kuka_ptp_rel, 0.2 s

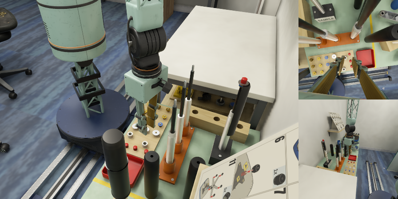R joints 88 61 114 1 5 -21, 59 -679 173, 0 0 -100, -93 -38 0, 34. Torso joints 218. Base. Camera -213 -1197 799, 36 67 -65, 88 -48 0

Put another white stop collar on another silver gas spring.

PTP_REL {A1 -0.27, A2 2.87, A3 0.81, A4 -1.07, A5 -4.07, A6 9.19}
